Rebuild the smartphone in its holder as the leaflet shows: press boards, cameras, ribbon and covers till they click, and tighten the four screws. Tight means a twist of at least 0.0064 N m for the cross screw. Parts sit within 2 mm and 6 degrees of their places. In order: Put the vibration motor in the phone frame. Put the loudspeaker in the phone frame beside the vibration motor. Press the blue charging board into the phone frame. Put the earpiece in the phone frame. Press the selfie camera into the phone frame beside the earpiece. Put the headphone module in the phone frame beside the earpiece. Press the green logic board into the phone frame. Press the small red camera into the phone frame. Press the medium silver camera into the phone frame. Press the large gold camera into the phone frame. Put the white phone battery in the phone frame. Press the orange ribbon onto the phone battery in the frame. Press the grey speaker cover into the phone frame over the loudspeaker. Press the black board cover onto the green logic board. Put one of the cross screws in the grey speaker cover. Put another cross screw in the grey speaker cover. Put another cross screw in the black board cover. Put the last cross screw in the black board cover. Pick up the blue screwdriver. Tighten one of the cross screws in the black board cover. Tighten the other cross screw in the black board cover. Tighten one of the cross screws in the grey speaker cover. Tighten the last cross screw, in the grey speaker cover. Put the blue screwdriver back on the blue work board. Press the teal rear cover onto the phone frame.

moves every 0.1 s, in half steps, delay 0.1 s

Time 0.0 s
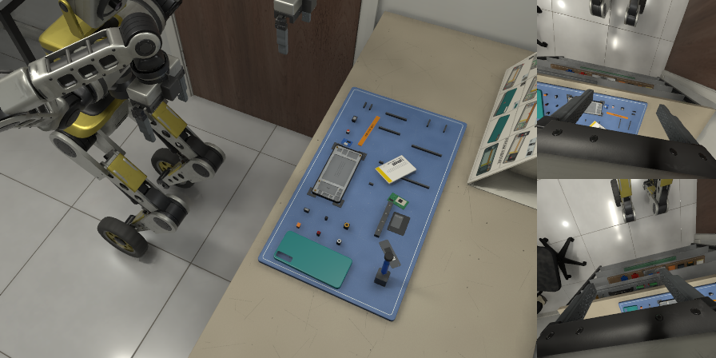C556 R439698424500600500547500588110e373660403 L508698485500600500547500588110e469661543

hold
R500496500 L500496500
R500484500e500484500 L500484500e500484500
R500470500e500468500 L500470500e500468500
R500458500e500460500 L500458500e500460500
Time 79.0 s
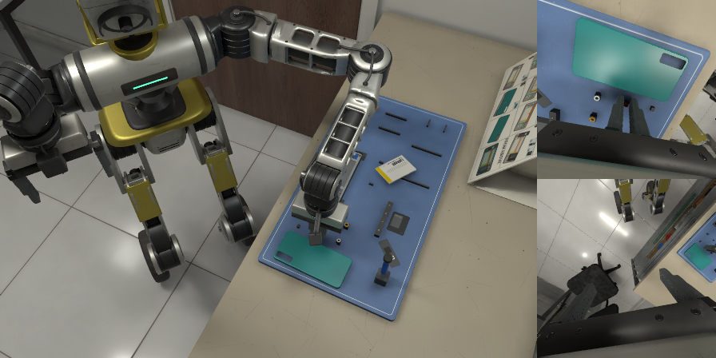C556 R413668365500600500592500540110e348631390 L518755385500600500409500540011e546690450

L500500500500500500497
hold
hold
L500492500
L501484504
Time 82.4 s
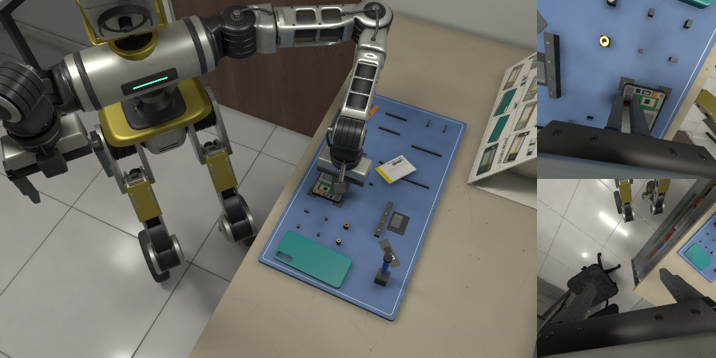C556 R413668365500600500592500540110e348631390 L533756414500600501410500545013e550689483

hold
L500496500
L500490500
L502490502
L503496505
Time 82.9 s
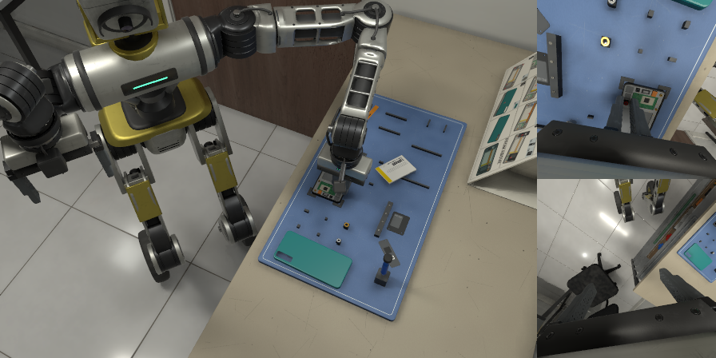C556 R413668365500600500592500540110e348631390 L533754414500600501411500545013e550689483

L503498505
hold
hold
L500500500500500500487
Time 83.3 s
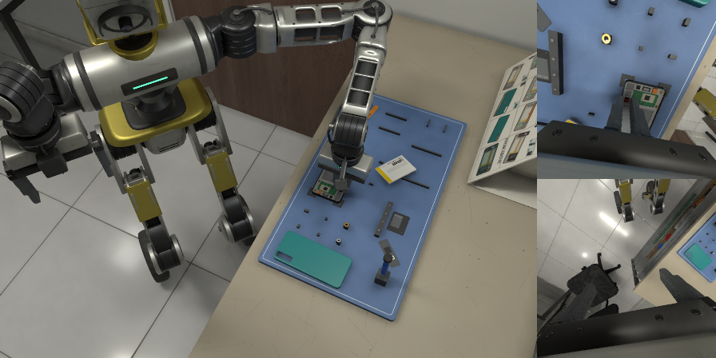C556 R413668365500600500592500540110e348631390 L533754415500600501411500545013e550689484

hold
hold
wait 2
L500504500
L500506500
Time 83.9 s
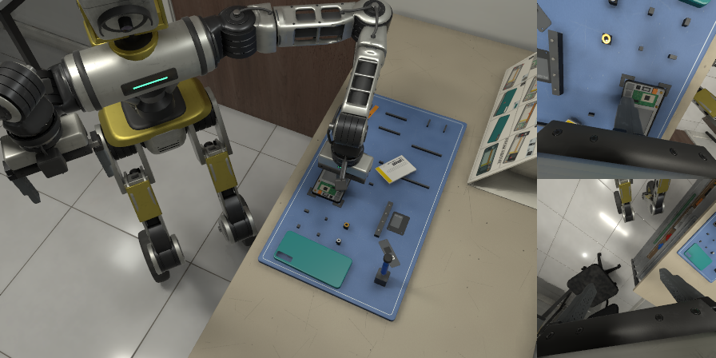C556 R413668365500600500592500540110e348631390 L533754415500600501411500545000e550689484

L500508500
L500508500
L500506500
L500506500
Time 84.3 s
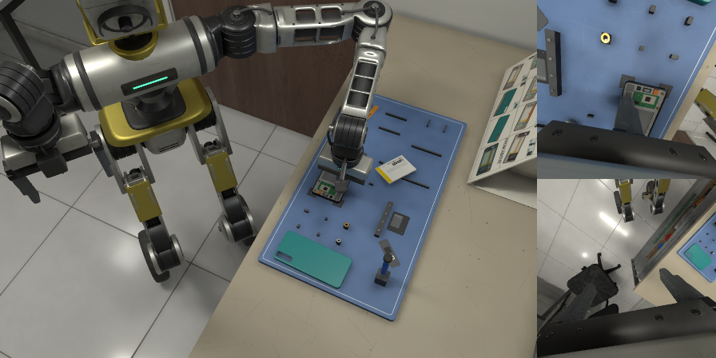C556 R413668365500600500592500540110e348631390 L533755415500600501411500545000e550689484

hold
hold
hold
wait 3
L500496500
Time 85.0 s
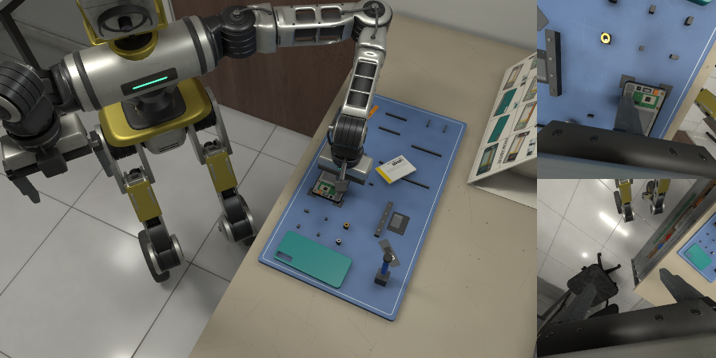C556 R413668365500600500592500540110e348631390 L533755415500600501411500545000e550689484

L498488498500500500519
L496484479
L494486456e503494452
L493494431e501494429
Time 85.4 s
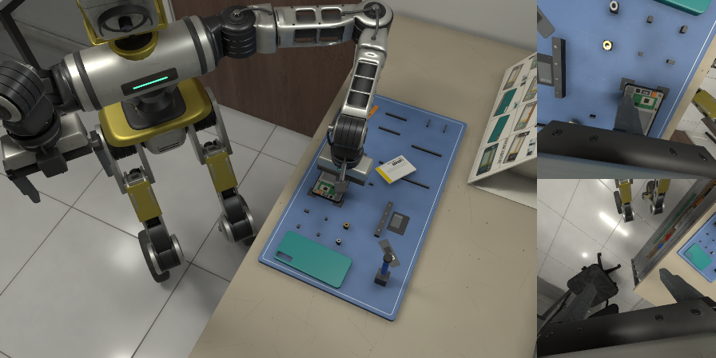C556 R413668365500600500592500540110e348631390 L532753412500600501410500545000e550689482

L490498415e496500412
L489500408e491502409
L490500411
L490500423
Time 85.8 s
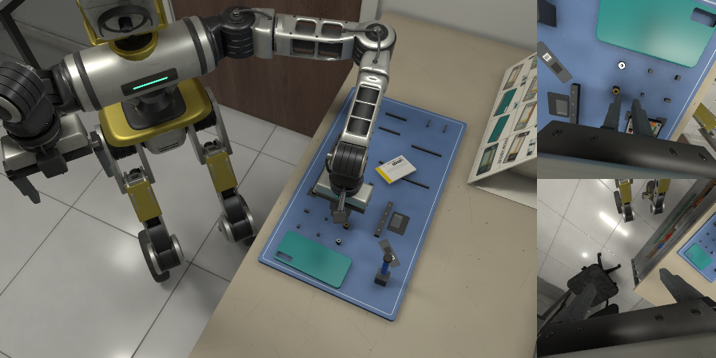C556 R413668365500600500592500540110e348631390 L530752393500600501410499545019e549688464

L491500437
L496498458
L497498475498502500500
L498500487
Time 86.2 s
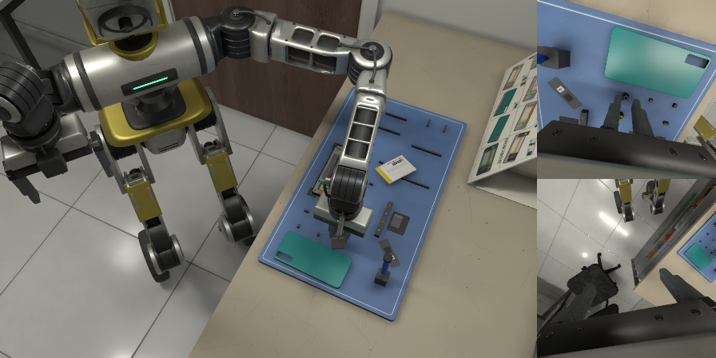C556 R413668365500600500592500540110e348631390 L529752381500600501411499545019e546689451

L499500494
L500500498
hold
hold
hold
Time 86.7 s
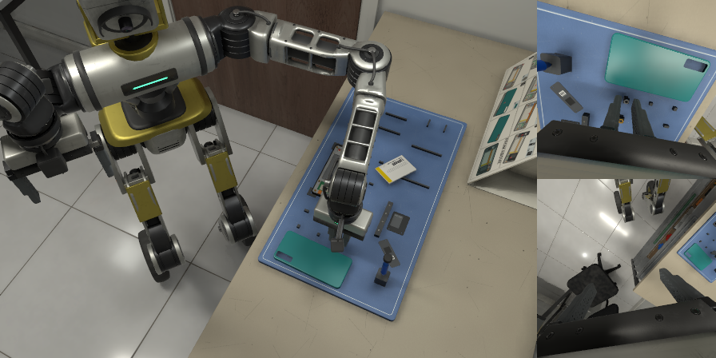C556 R413668365500600500592500540110e348631390 L529752379500600500411500545019e545689449

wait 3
L500510500500502500500
L500518502
L500516502500502500500
hold
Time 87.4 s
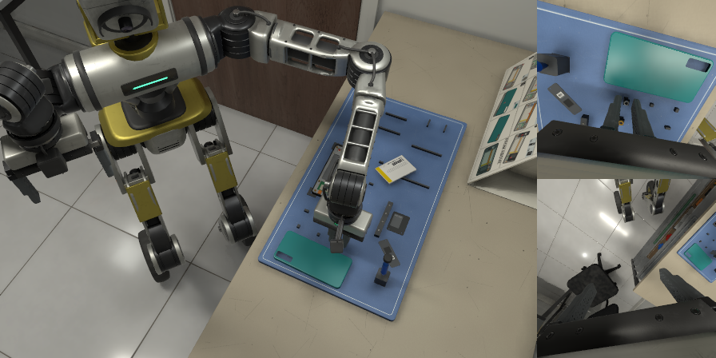C556 R413668365500600500592500540110e348631390 L529754380500600500411500546019e545690449

L500502500
L500502500500500500497
hold
L500500500500500500497
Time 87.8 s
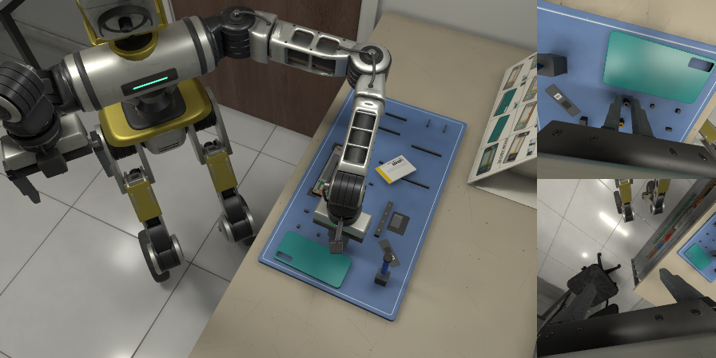C556 R413668365500600500592500540110e348631390 L529755380500600500412500547016e545690449

hold
L500500500500500500497
hold
L500500500500500500497
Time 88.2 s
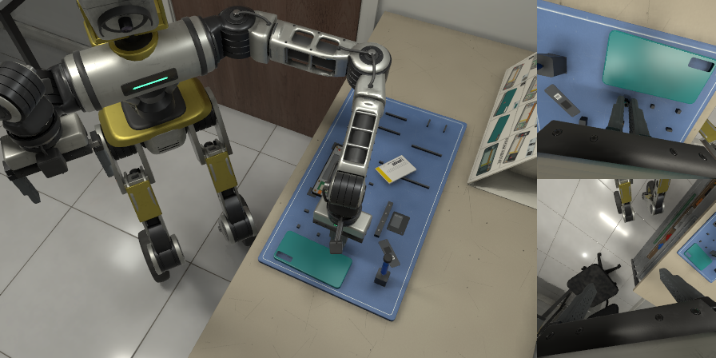C556 R413668365500600500592500540110e348631390 L529755380500600500412500547010e545690449

hold
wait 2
L500492500
L500486502
L501484518
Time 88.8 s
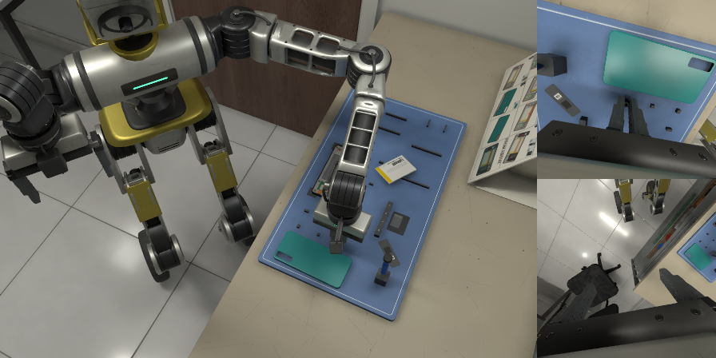C556 R413668365500600500592500540110e348631390 L529755380500600500412500547009e545690449

L502488541
L507494562
L508498575500498500500
L507500581
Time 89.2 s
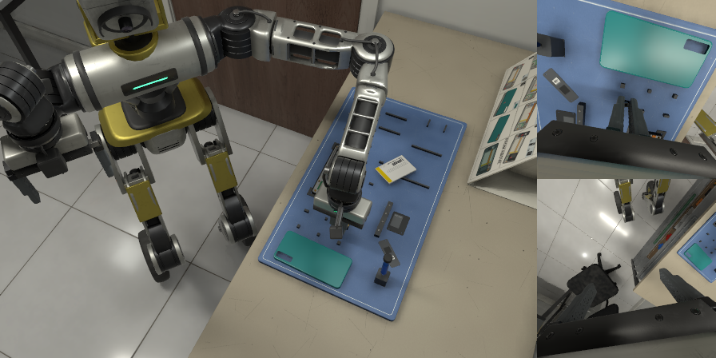C556 R413668365500600500592500540110e348631390 L529752388500600500411500547009e548689457

L505500580502498500500
L505500570502498500500
L506502556
L503506537
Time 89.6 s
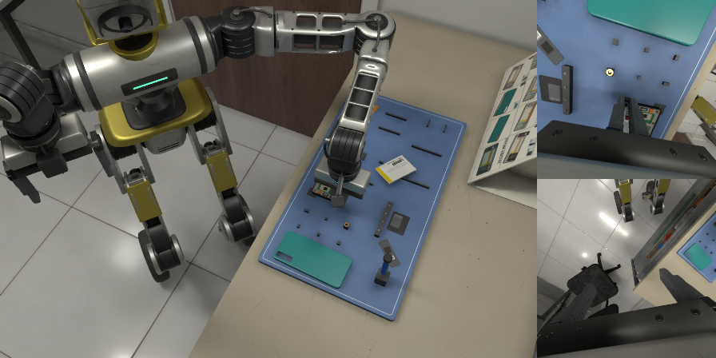C556 R413668365500600500592500540110e348631390 L531752405500600500411500545009e550689474

L502510523
L502510513
hold
hold
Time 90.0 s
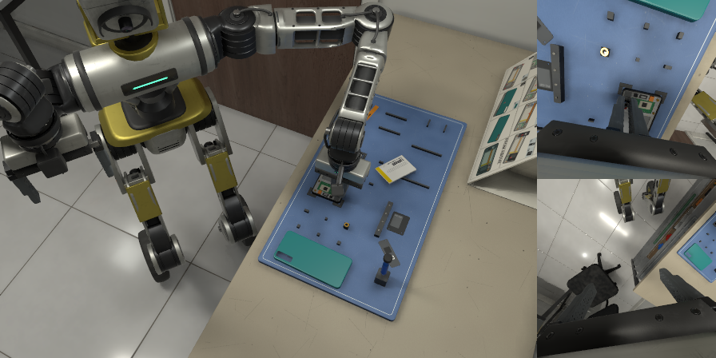C556 R413668365500600500592500540110e348631390 L531754411500600500411500545009e550689480

L500500500
L500500500500498500500
hold
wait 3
L500506500
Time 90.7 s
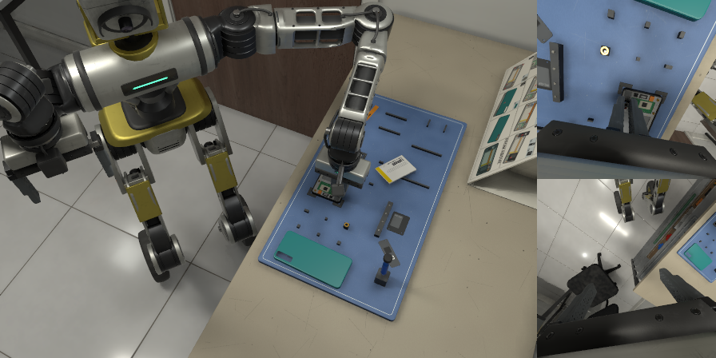C556 R413668365500600500592500540110e348631390 L531754411500600500410500544009e550689480

L500512500
L500510500
L500506500
hold
